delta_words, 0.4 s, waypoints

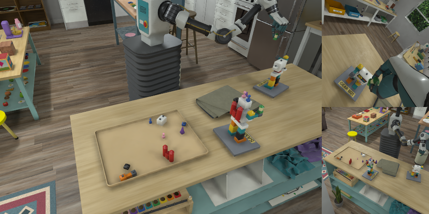R 687 492 1311, -2 100 -2, 76 0 -65, 4, tips 15 32 124, 16 58 126, 7 45 63, -10 43 56, -22 42 51. Base. Camera 833, 0 62 79, 100 1 0

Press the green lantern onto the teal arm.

R right 48 down 49 away 5 cw 10 tipright 2 close 4t501514495i502486495m500500500r500500500l501499500
